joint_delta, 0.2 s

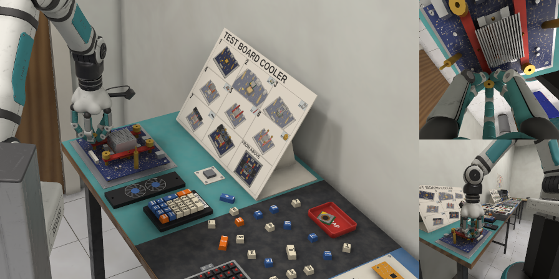R joints 10 35 105 0 40 -150, 576 -94 58, 0 0 -100, -76 65 0, 15, tips 0 -15 147, 14 -5 146, 9 12 147, -9 13 146, -15 -5 147. Torso joints 708. Base. Camera -953 -409 1085, 83 1 -56, 3 -100 4

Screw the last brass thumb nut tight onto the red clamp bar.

R500505500500494500486t500513492i483505490m488484488r509484489l518508488 B500500500
